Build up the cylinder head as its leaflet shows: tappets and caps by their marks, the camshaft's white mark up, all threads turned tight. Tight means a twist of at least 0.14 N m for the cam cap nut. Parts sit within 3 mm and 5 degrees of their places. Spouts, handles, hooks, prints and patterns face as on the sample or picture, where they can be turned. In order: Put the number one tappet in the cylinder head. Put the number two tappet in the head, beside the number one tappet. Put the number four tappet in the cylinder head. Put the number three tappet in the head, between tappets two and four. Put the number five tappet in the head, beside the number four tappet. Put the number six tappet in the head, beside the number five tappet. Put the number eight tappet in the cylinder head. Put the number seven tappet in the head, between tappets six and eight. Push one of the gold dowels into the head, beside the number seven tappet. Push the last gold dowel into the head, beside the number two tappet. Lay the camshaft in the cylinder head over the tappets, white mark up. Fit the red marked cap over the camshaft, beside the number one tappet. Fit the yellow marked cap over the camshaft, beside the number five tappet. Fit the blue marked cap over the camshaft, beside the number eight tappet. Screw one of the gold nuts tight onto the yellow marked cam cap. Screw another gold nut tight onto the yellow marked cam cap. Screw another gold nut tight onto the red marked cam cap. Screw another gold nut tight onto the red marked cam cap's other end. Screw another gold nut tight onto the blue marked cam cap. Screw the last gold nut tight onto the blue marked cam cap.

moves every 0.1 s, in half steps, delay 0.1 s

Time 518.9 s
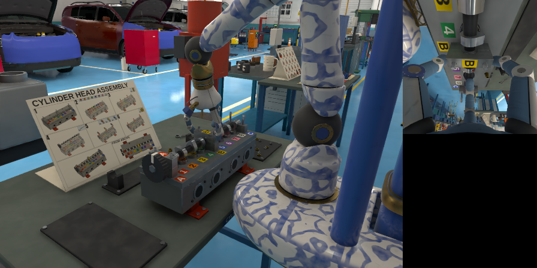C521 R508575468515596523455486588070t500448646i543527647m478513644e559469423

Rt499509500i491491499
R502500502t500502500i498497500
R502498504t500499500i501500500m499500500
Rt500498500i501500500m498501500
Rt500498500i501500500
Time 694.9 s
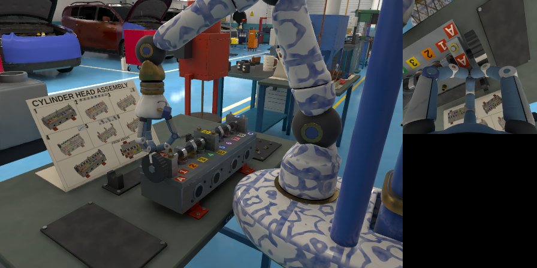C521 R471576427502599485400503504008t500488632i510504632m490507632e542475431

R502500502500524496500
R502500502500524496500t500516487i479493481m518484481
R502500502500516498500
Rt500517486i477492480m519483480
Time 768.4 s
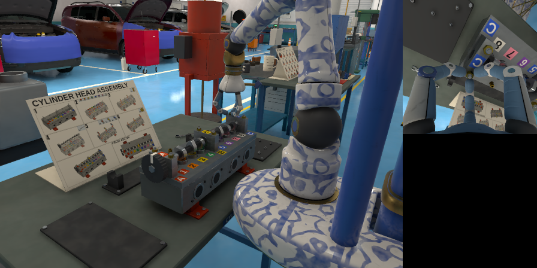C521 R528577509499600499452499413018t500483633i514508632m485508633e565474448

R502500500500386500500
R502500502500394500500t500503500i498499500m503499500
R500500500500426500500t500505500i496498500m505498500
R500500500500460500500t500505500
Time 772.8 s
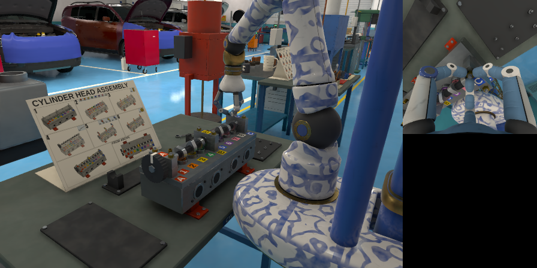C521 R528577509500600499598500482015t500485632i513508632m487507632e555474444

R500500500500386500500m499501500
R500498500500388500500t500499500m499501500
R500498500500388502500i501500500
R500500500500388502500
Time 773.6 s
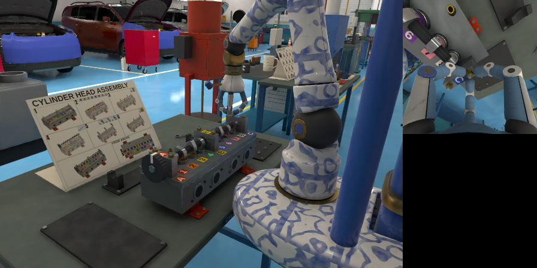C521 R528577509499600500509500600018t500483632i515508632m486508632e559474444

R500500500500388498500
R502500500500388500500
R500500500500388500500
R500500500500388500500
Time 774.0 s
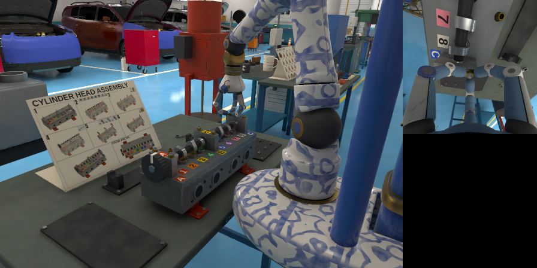C521 R528577509499600500433499574018t500483632i514509632m486508632e561474445

R500500500500386498500
R500500500500388498500
R500498500498388500500
R500500500498388500500
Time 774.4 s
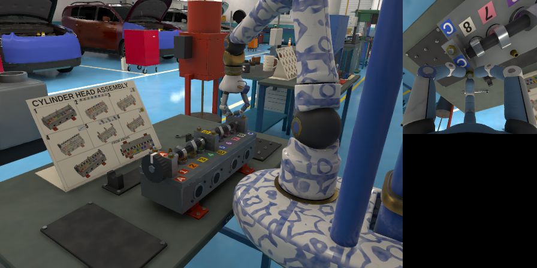C521 R528577509499600500400499501018t500483632i514509632m486508632e563474446

R500500500500394500500t500503500i498498500m502499500
R500500500500426500500t500505500i496497500m504498500
R500500500500462500500
R500500500500484500500t500504500i496498500m504497500
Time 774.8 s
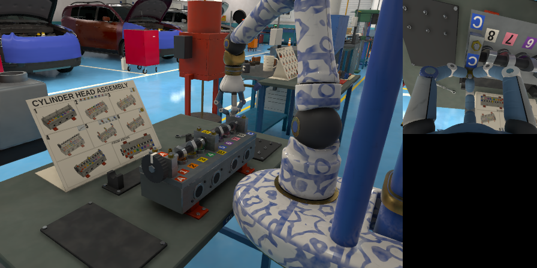C521 R528577509499600499420499440012t500486632i512507632m488507633e564474447

Rt500499500i499500500m501499500
Rt500502498i496497497m504497497
Rt500506495i492495493m509495493
R500500500500504500500t500508495i490494492m511494492
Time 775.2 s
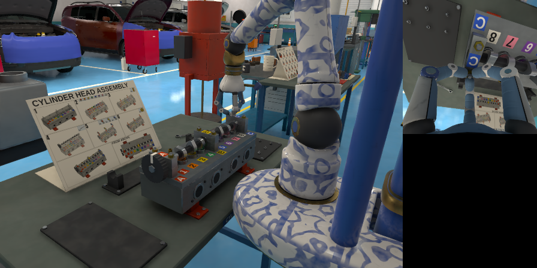C521 R528577509499600499422499437010t500487632i511506632m489506633e564474447

R500500500500516500500t500512492i484491487m516491486
R500498500500534500500t500515488i480489481m520488480
R500498500500556500500t500516488i479489480m520487480
R500498500500576500500i478488479m521487479
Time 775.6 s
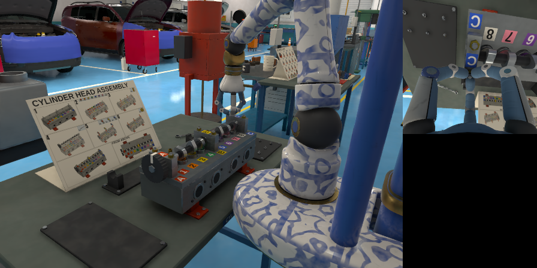C521 R528577509499600499412499452008t500488631i511505632m490507632e564474447

R500498500502586500500t500518485i476487475m523486475
R500498500502590500500t500520483i474486472m525484472
R500498500500586500500t500520482i473486470m526484470
R500498500500580500500
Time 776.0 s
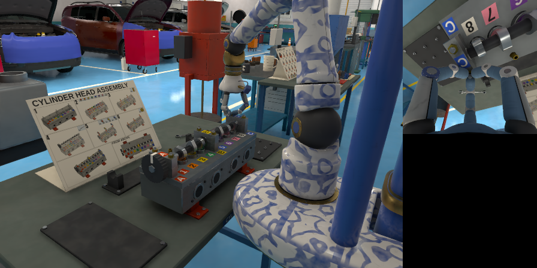C521 R528577509499600500401499513008t500489632i511505632m490507632e562474446

R500498500500570500500
R500498500500560502500
R500498500500558502500
R500498500500558500500
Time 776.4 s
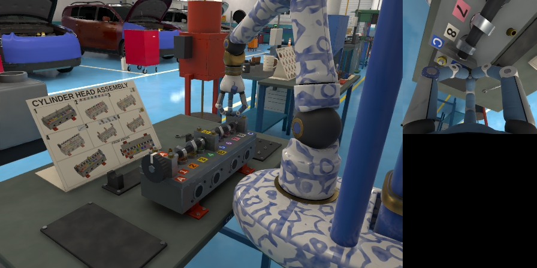C521 R528577509499600500419499558008t500489632i511506632m490507632e561474446

R500498500500556500500
R500498500500556500500
R500498500500556500500
R500498500500556500500
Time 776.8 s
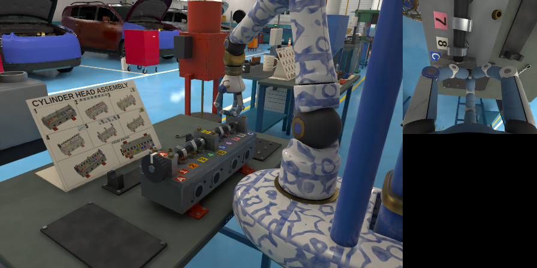C521 R528577509499600500450500587008t500489632i511506632m490507632e560474445

R500498500500556500500e502500502
R500498500500556500500
R500498500500556500500
R500498500500556500500
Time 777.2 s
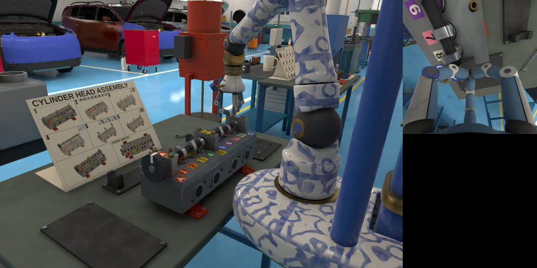C521 R528577509500600499489501599008t500489632i511506632m490507632e560474445

R500498500500558500500m525483469
R500498500500556500500
R500498500500556500500
R500498500502556500500
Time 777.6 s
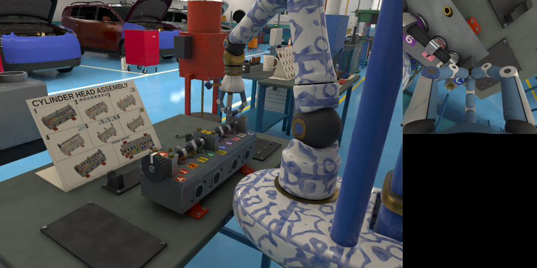C521 R528577509500600499530501595008t500489632i511505632m490507632e559474445

R500498500502558500500
R500498500500554500500
R500500500500498500500
hold
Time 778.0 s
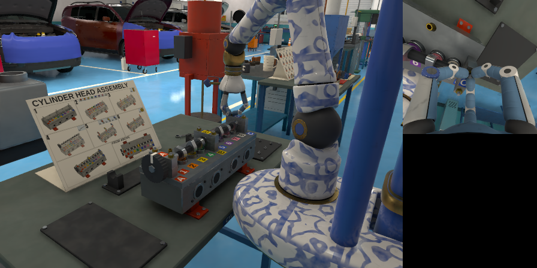C521 R528577509500600499562501578008t500489632i511505632m490507632e558474444

hold
hold
hold
R500498500500510500500
R502496502498520500500
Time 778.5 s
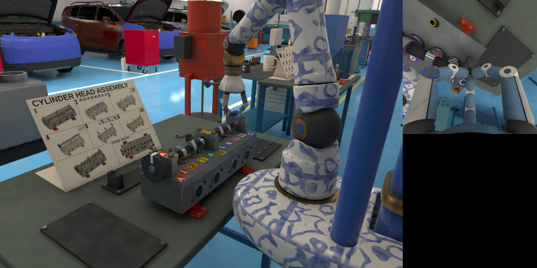C521 R528577509500600500554500584008t500489632i511506632m490507632e558474444

R500496502500524500500
R500496502500524500500
R500496500500516502500i472487470m525482469
hold
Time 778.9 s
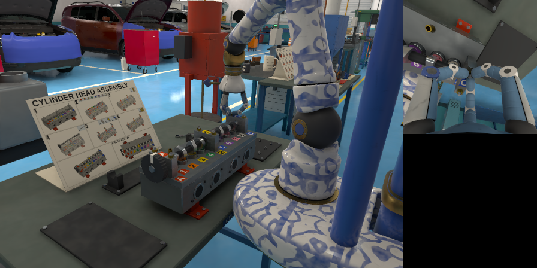C521 R528577509500600499566501575008t500489632i511505632m490507632e558474445

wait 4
R500494500
hold
hold
Rt500511492i483493487m515489487
R500492500t500500499i499500500m501500500
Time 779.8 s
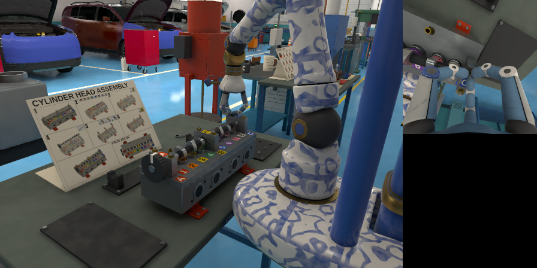C521 R528577509499600499568501574008t500489632i511505632m490507632e558474444

R500488500t500499500i501500500m499500500
R502488500i501500500m500500499
R500488500t500499500m499501499
R500486500t500495500i504503500m495502500
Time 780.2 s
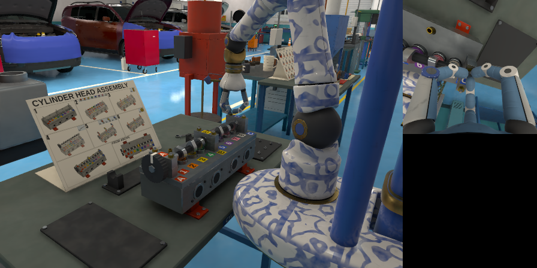C521 R529575509499600499568501573009t500488632i511505632m490507632e558473444

Rt500493500i506504500m493503500
Rt500494501m494503501
hold
hold
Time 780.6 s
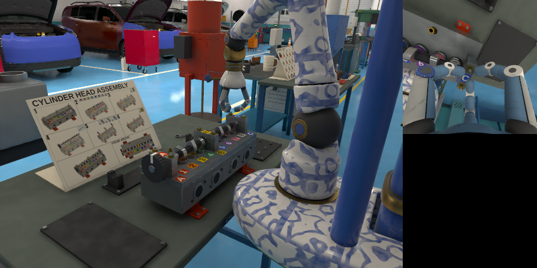C521 R528573509499600499568501573022t500481632i516509632m484510632e559473443

Ri500501500m499500500
hold
hold
R500502500
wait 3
R502470500t500495500i505503500m495503500
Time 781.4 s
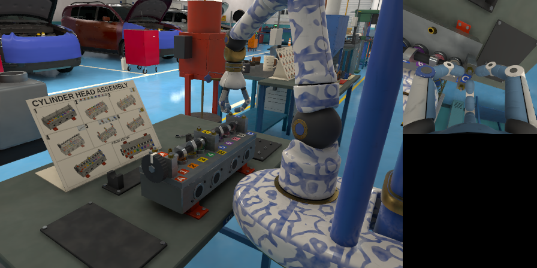C521 R528574509499600499568501573024t500480633i517510632m483510633e559473443

R504438498t500489500i510506500m491506500
R511414491t500486503i514508505m487508505
R517404488500500498500t500486509i515508511m485508511
R521406486t500488510
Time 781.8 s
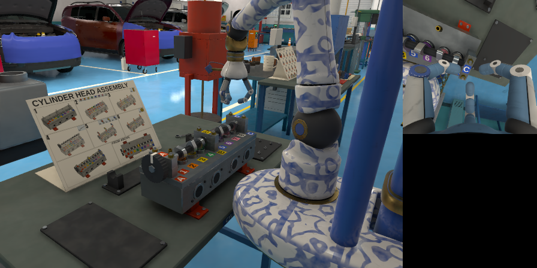C521 R529563509499600500568501573043t500470634i525515634m475515634e561472438

R520416484
R519432486i501501502
R513450491
R508474495
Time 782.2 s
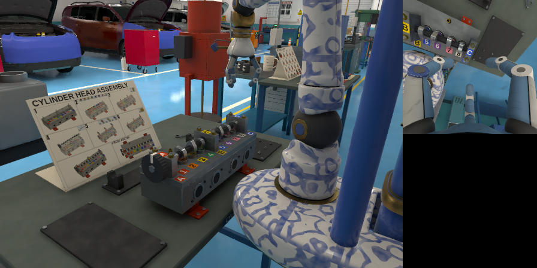C521 R534545506499600500568501573067t500459644i536520643m464520643e565470431

hold
R500500500
hold
hold
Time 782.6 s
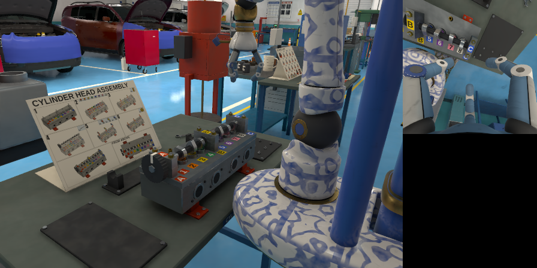C521 R535541505499600499568501573067t500458644i536521644m464520644e566470430

hold
hold
hold
hold
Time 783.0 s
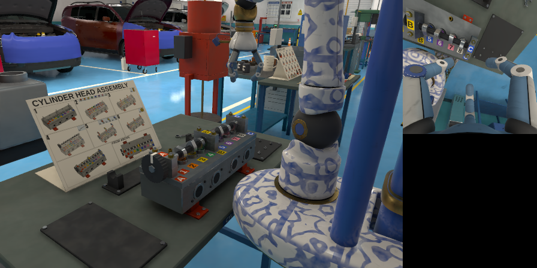C521 R535541505500600499568501573067t500458644i536521644m464520644e566470430

hold
hold
hold
hold
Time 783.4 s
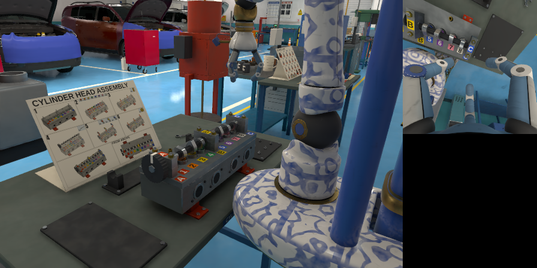C521 R535541505500600499568501573067t500458644i536521644m464520644e566470430

done
